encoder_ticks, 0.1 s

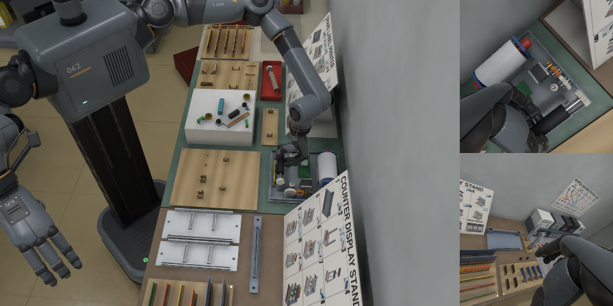R joints 34 71 0 122 69 -98 39, 539 -318 476, 0 0 -100, 100 0 0, 96, tips 17 -13 122, 29 106 123, 6 107 125, -18 107 121. L joints 54 78 -82 78 -80 62 -129, 483 350 99, -49 -46 -74, -53 -52 67, 17, tips 17 -29 123, 25 -62 124, 6 -62 125, -14 -42 57. Torso joints 735. Base. Camera 1017 -272 1125, -50 39 -77, 65 76 -5
2431,2861,2046,3439,2830,939,2497,96,17,-13,122,29,106,123,6,107,125,-18,107,121,2657,2934,1116,2933,1140,2759,584,17,17,-29,123,25,-62,124,6,-62,125,-14,-42,57,735,0,0,2048

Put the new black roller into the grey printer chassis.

2429,2861,2048,3440,2831,938,2497,96,17,-13,122,29,106,124,6,107,125,-18,107,121,2632,2888,1113,2867,1151,2740,548,2,19,-47,117,24,-53,121,6,-54,120,-13,-41,57,735,0,0,2048
